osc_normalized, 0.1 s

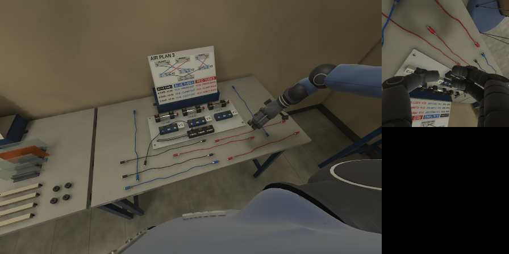R 543 -501 153, 21 43 -88, -66 73 20, 24, tips 0 -24 158, 15 22 160, -15 23 160. Base. Head -16 53. Camera 124 -31 828, 57 -16 -80, -28 -96 -1

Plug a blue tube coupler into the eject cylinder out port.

[-0.009, -0.047, -0.010, -0.084, -0.053, 0.214, 0.69, 0.000, 0.000, 0.000, 0.000, 0.000, 0.000, 0.000, 0.000, 0.000, 0.000, 0.000, 0.000, 0.000, 0.000]
